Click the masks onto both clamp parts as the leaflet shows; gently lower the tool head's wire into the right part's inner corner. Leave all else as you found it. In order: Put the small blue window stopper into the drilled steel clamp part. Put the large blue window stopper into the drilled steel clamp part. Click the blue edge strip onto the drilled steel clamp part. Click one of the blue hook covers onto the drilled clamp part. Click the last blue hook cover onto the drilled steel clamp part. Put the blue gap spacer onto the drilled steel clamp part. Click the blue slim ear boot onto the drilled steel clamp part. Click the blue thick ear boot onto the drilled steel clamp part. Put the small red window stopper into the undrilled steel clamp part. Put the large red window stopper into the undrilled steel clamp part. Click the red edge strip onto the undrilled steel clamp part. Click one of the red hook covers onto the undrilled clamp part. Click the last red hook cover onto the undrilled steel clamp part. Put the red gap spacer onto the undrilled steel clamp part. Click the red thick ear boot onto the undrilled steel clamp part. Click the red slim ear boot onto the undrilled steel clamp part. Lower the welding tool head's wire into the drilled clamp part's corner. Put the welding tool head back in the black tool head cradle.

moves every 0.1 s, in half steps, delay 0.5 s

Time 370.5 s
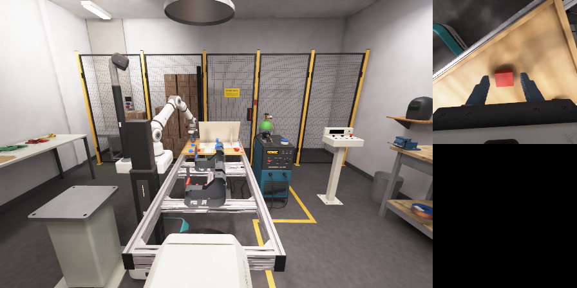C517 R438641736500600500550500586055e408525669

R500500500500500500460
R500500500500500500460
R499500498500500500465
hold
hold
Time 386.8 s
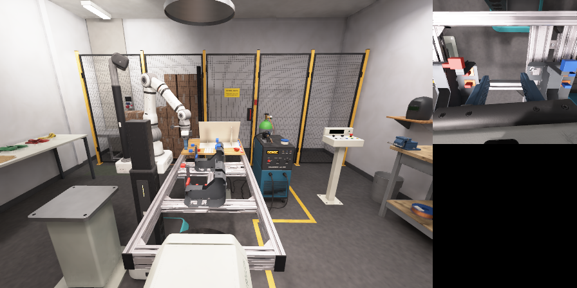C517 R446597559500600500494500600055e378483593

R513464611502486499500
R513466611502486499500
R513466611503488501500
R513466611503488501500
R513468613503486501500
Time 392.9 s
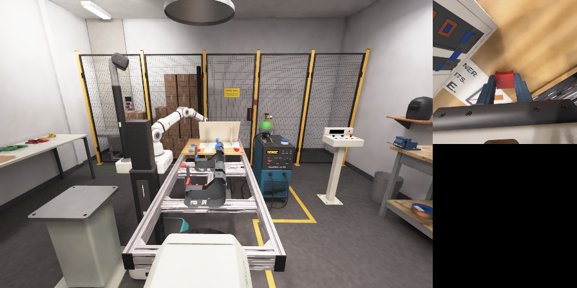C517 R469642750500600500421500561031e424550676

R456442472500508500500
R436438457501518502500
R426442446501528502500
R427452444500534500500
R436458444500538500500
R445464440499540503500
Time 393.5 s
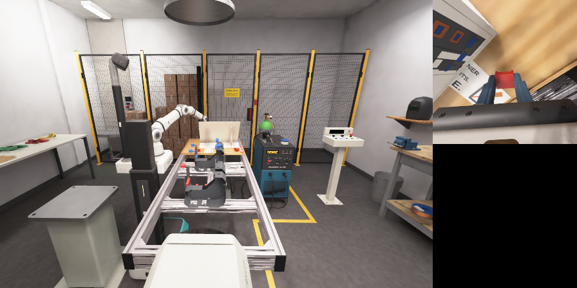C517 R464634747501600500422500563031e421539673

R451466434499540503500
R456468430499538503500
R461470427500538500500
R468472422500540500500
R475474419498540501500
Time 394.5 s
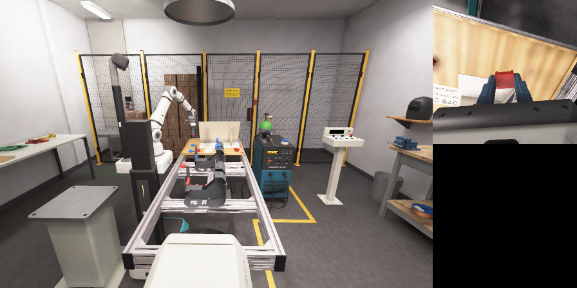C517 R438614713500600501477500597031e402501646

R497484413500538500500
R499484412500538500500
R500486411500540500500
R503488412498540501500
R503490412498540501500
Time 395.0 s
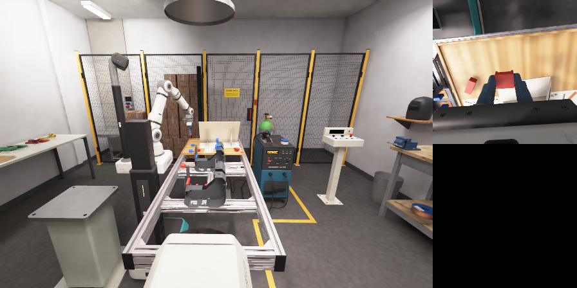C517 R435609691500600500513500599031e396491629

R503490412498538501500
R505490412500538500500
R507490411500540500500
R507490413498540501500
R507492413498538501500
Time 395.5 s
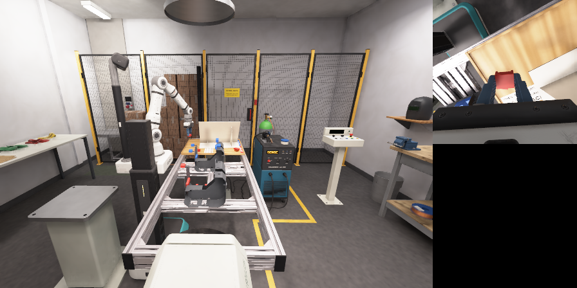C517 R436605668500600501547499588031e390486614

R507494413497538499500
R507494411499540498500
R507494411500540500500
R507494413498538501500
R507494413498538501500
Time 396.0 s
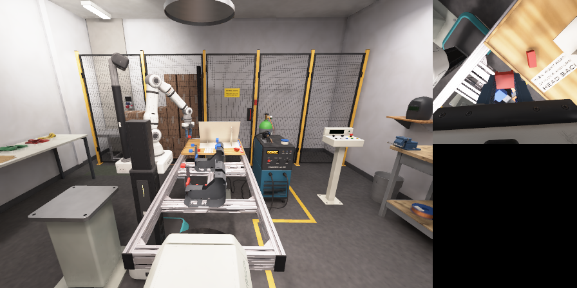C517 R438603645500600501575500567031e382483601

R507496411497540499500
R507496411497540499500
R507496411497538499500
R507496411498538501500
R506496409498538501500
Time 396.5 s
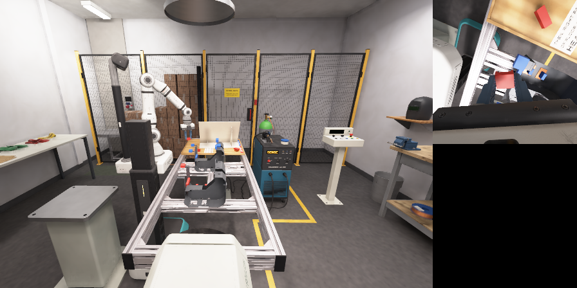C517 R439602622500600501593500536031e374483595

R506498409498540501500
R507498411497540499500
R507500411497538499500
R504500410498538501500
R504500410498538501500
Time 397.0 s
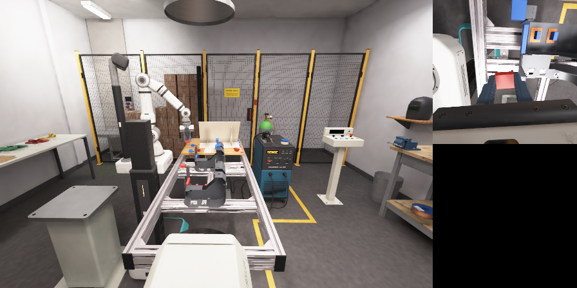C517 R441601599500600501600500501031e369483595

R504500410498540501500
R503500408498540501500
R501502409498538501500
R501502409497538499500
R502502411497538499500
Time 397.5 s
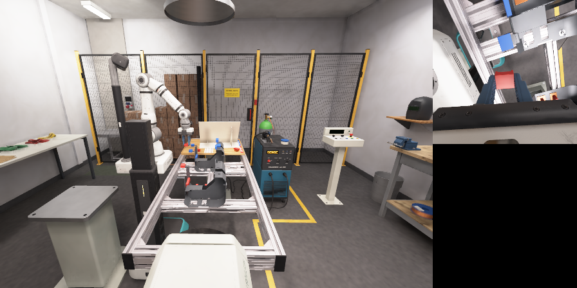C517 R442601576500600501594500466031e373483595

R501502409498540501500
R501504409498540501500
R501504409498538501500
R499504410498538501500
R499506410498538501500
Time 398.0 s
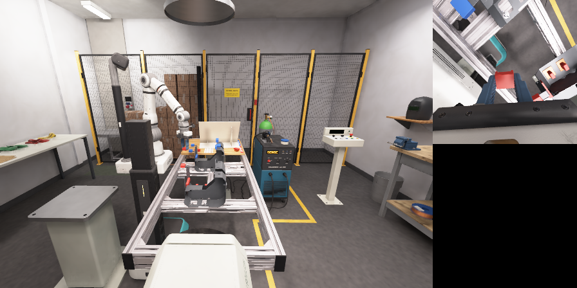C517 R442601553500600501576500435031e381483590

R499506410500540500500
R499506410500540500500
R498504410498538501500
R498506410498538501500
R497506409497540499500
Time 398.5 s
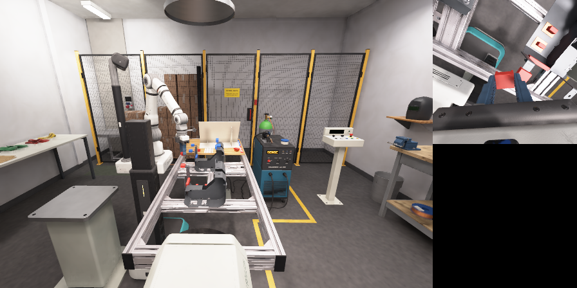C517 R442603530500600501549501413031e390485580

R497508404497538499500
R497512400498532501500
R497518400500526500500
R497528418500516500500
R497534442
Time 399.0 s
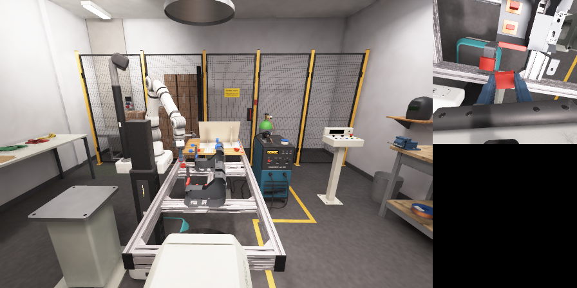C517 R442604507500600501515501401031e396490566

R498532472497502499500
R499526489
R500514500
hold
hold
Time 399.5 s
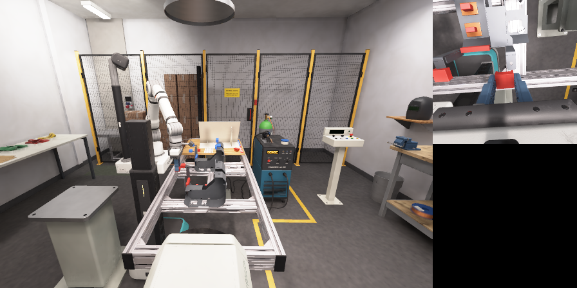C517 R441610485500600501496501400031e401498549

hold
R500500500
R504502500
R507504501
R509506500
R506506499
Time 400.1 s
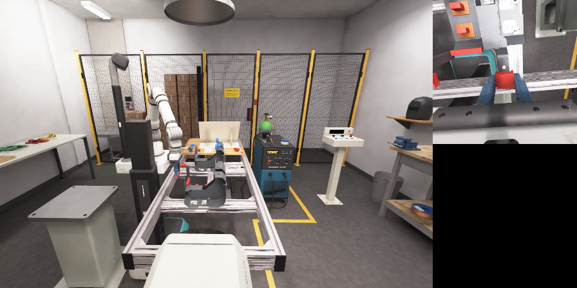C517 R441614483500600500495500400031e402499547

R506506499500498500500
R504506500
R503508501
R501510502
R501510502
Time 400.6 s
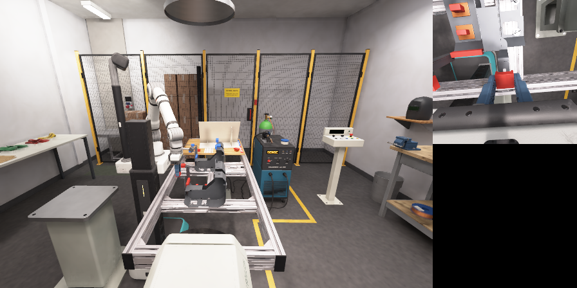C517 R443615483500600500495500400031e403500547

R500510500
R500510500
R500510500
R500510500
R500514500
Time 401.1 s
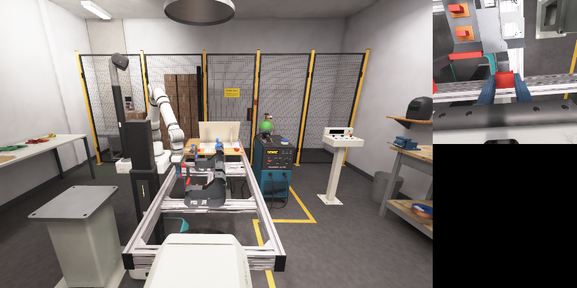C517 R444617483500600500496500400031e404501546

R500518500
R500522500
R502524499
R502500499
hold
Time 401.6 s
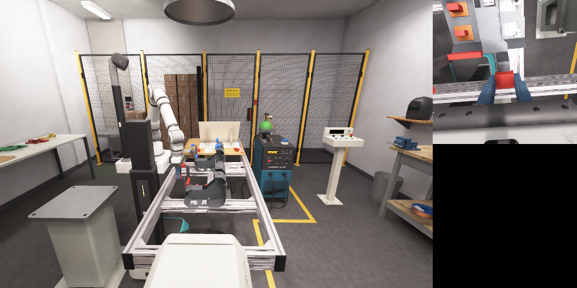C517 R443618483500600500496500400031e404501545

hold
hold
hold
hold
R502498499
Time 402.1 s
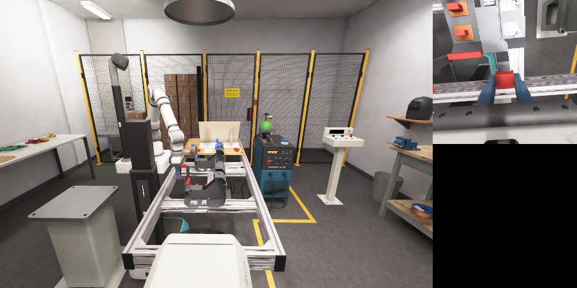C517 R443618483499600501496501400031e405502545

R502496499
hold
R502500499
hold
hold
R502500499499500498513
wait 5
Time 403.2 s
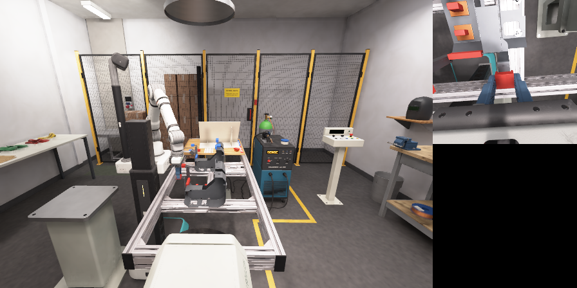C517 R443618483500600501496501400031e405502545

R501488502
R502472504
R511458515
R527454529
R550460550500496500500
R569472567500494500533
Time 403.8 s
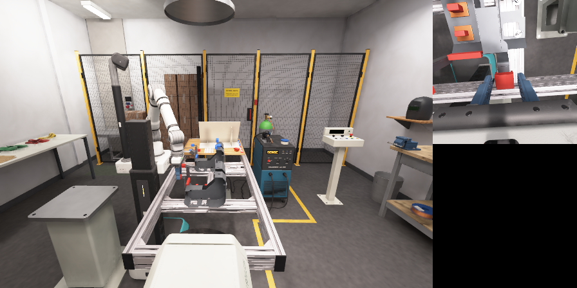C517 R444618483500600501496501400044e404501545

R579480578502490499500
R580484582501490497500
R580486582501490497500
R580488582501490497500
R580488582501488497500
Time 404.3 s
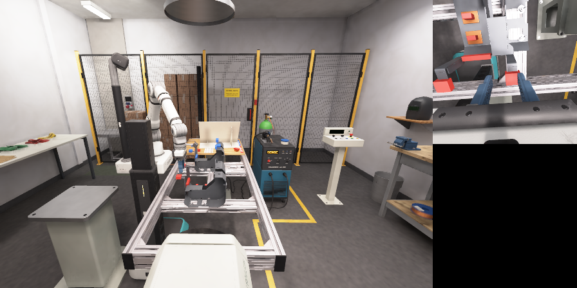C517 R451608491500600500498500400044e405497554

R579488582503488496500
R578490585503488496500
R576492586501490497500
R574494587501490497500
R573494589501490497500
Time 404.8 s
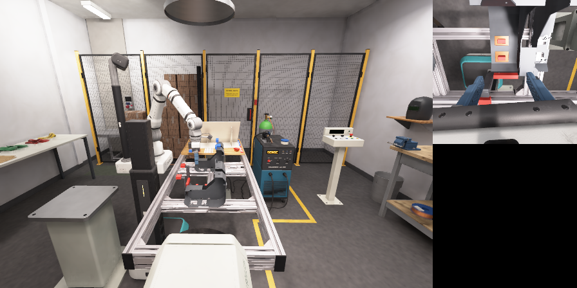C517 R471605512501600501506501400077e412495564

R573496589503488496500
R571498590503488496500
R569498591501488497500
R566502593501490497500
R565504596501490497500
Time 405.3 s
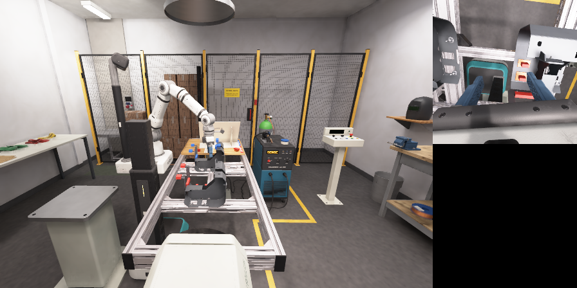C517 R491602534503600501516501401077e419496572

R563506596501490497500
R559510598501488497500
R556512600501488497500
R553514599501488497500
R551516600503490496500
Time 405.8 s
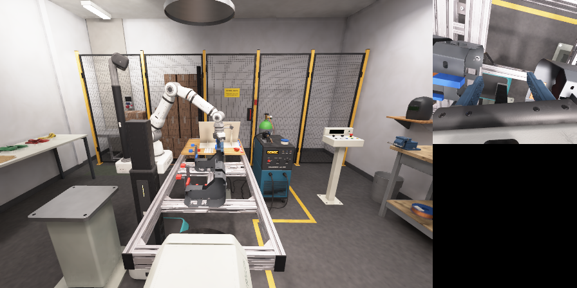C517 R509602558505600503526501404077e428500580

R550518602503490496500
R549520603501490497500
R546520602501488497500
R544522603501488497500
R542524604501490497500
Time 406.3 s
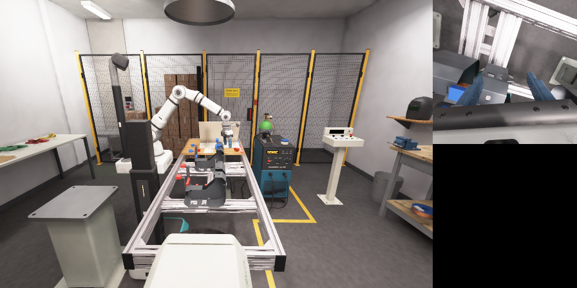C517 R523605584506600503536501407077e437505590

R540526605501490497500
R538526604501488497500
R538526604500488496500
R538528604500490496500
R536528605501490497500
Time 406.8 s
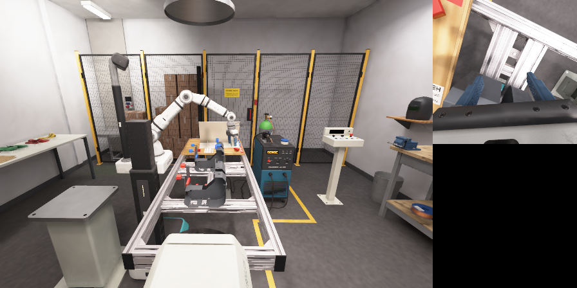C517 R535611611508600505545501411077e447515602

R535530603501490497500
R533532599501492497500
R527534585501494497500
R521534568
R513530538
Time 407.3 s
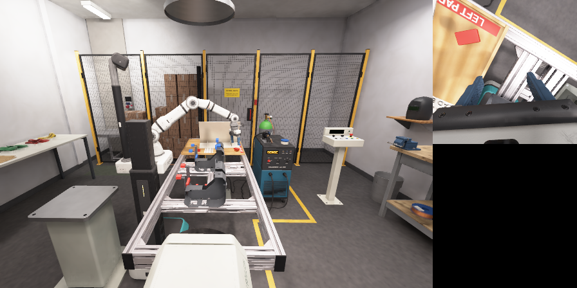C517 R545618638509599505553499415077e455528616

R507524514
R501512502
R500504500
hold
R500500500
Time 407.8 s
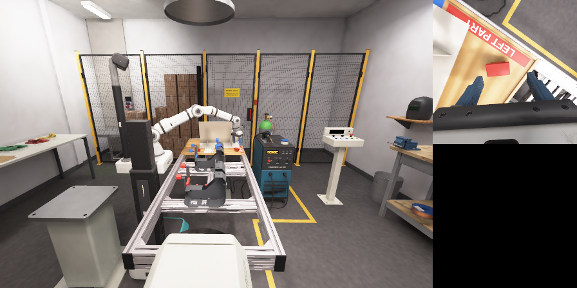C517 R551626660510599506558499419077e461544626

hold
R496504500
R492512502501498502500
R490524502
R490534502503498501500
R494536501
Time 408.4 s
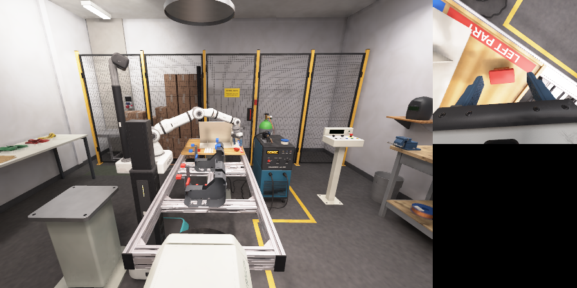C517 R552629661511599506558499419077e462545626

R497530499
R500520500
R500512500
hold
R500502500
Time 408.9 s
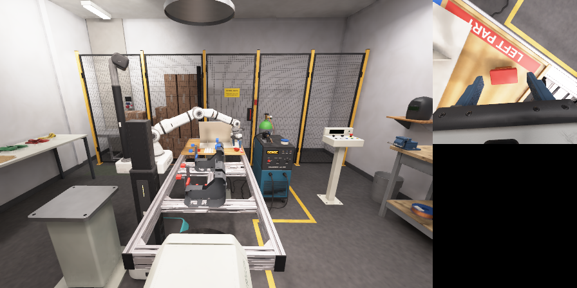C517 R550635662510599508559500419077e462546626

R500500500500500500460
R500500500500500500460
R500500500500500500460
R500500500500500500460
R500500500500500500460
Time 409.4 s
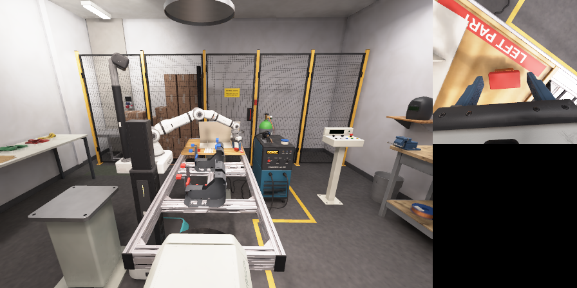C517 R550638662510599508559500419077e462547627

R500498500500500500490
R500498500500500500490
R500498500500500500490
hold
hold
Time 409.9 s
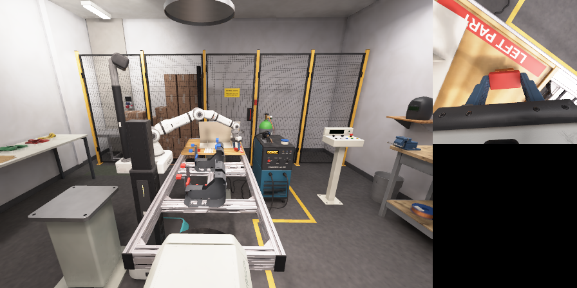C517 R550639662510599508559500419054e462547627

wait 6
R497484499
R497472495
R497458479500498500500
R493454457498494501500
R489458430498482501500
R486468409496472500500
R485476403496466500500
R487478407496464502500
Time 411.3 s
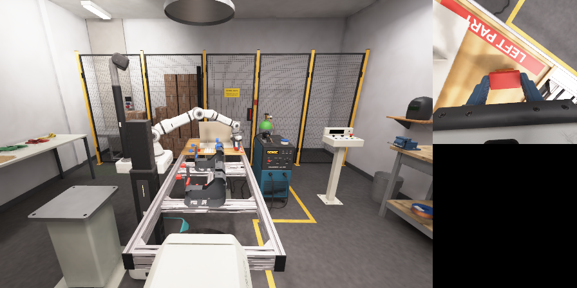C517 R549635661510599508559500419053e461544625

R486478409496462502500
R485478407495462503500
R483478408494462501500
R483478408496462502500
R483478408496462502500
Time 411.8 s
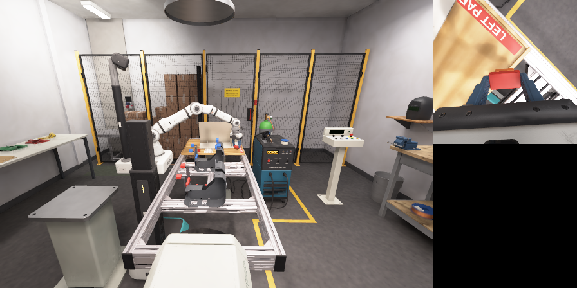C517 R547627643509599507573499431053e459534617

R485476407496462502500
R483476408496462502500
R482476409496462502500
R482478409496462502500
R482476409497462504500
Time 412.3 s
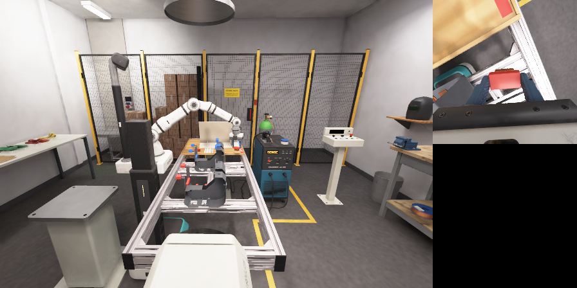C517 R543621617505600506593498463053e455525602

R482476409499462503500
R480476410498462501500
R480478410498462501500
R478476411497462504500
R478478411497462504500
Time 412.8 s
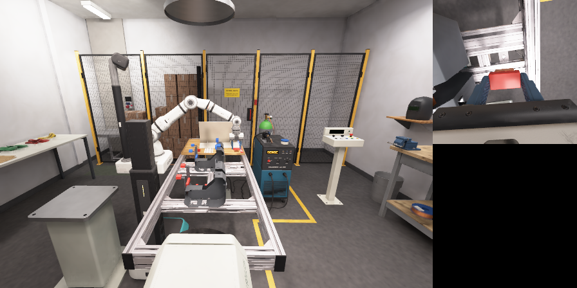C517 R539615593502600505600498497053e452520591

R477478409499462503500
R475478410499462503500
R475478410499462503500
R474478413499462503500
R474478411501462502500
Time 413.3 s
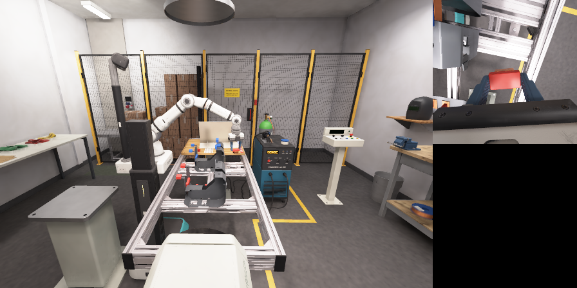C517 R534610570498600504595500532053e449518580

R474478411501462502500
R472480412499462503500
R470480412499462503500
R468480413502462504500
R467478412502462504500
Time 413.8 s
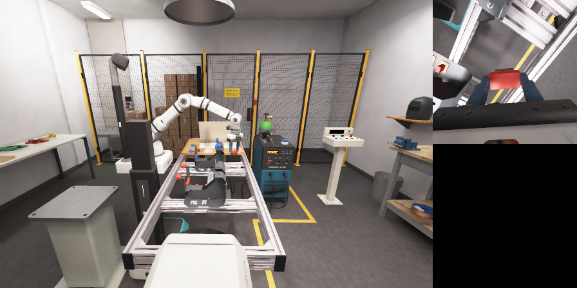C517 R528604546495600503578502562053e446518570

R466480414502462504500
R464480415502462504500
R461482417502462504500
R458484416502462504500
R453486418502462504500
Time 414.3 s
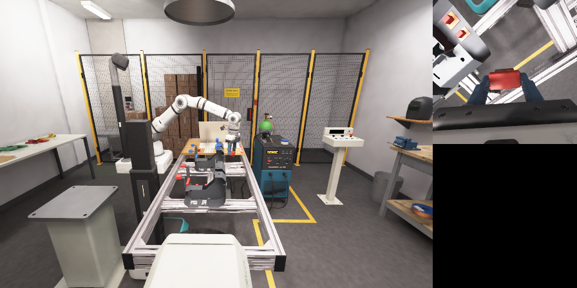C517 R521599523492600503553502585053e443520560

R448492423501468502500
R446500428501476502500
R457514447501484502500
R473528466
R489532485
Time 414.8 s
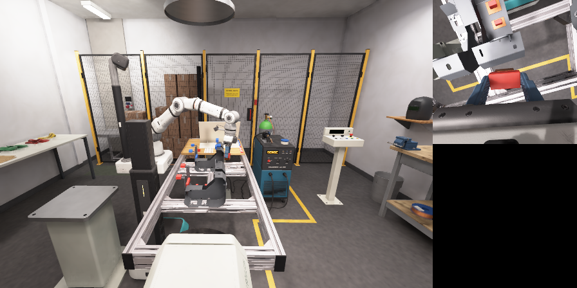C517 R511595501489599502520500598053e440523549

R496524495
R498512501
hold
hold
hold
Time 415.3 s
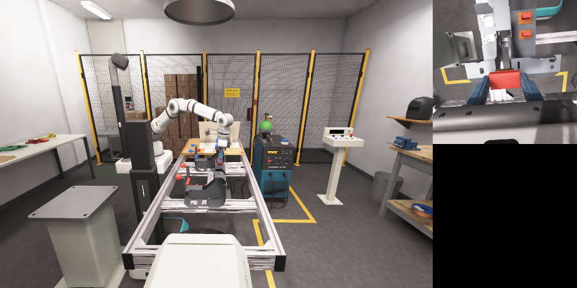C517 R501598486488599501505499600053e437525543

hold
hold
R501500502
hold
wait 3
R496502502
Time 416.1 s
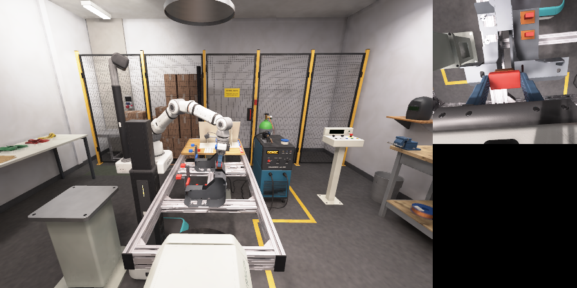C517 R501601486488599501505500600053e437525543

R495504504
R494506505
R495506504
R496508502
R498508501
R500510500
R500510500
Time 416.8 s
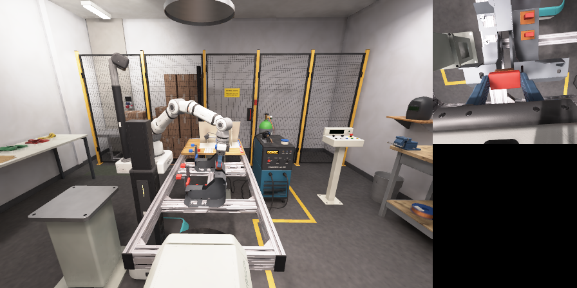C517 R500602487488599501505499600053e436524543

R500510500
R500508500
R501508502
R501508502
R498508501
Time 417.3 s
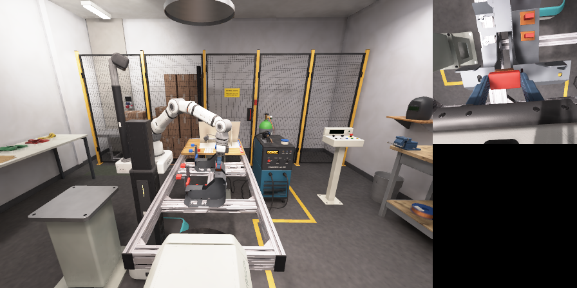C517 R500605487488599501505499600053e437524543

R498510501
R500510500
R501510502
R501510502
R500498500
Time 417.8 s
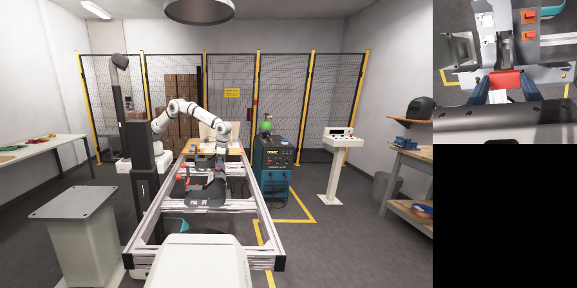C517 R500607487488599501505500600053e437525543

hold
hold
hold
hold
hold
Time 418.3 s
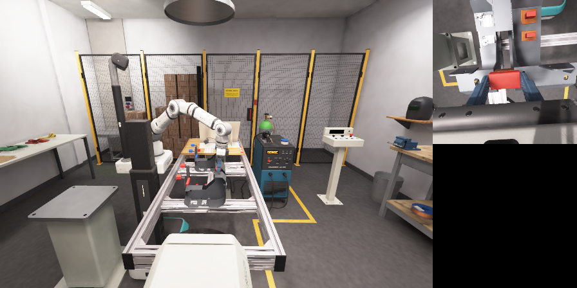C517 R500609487487599501505499600053e437525543

R501500502500498500513
hold
R501500502500500500500
hold
hold
hold
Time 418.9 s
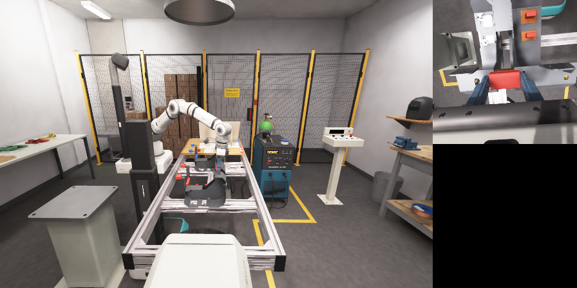C517 R500609487488599501504499600053e437525543

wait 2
R498486501
R497472504
R494456516
R488450536500502500500
R480456567499504498500
R475468592499506498480
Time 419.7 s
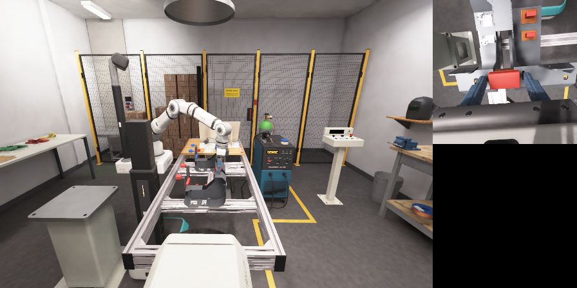C517 R500609487488599501504499600066e437525543

R472480606499508498500
R474488609499510498500
R476496613499510498500
R478498614499510498500
R480502613501510497500
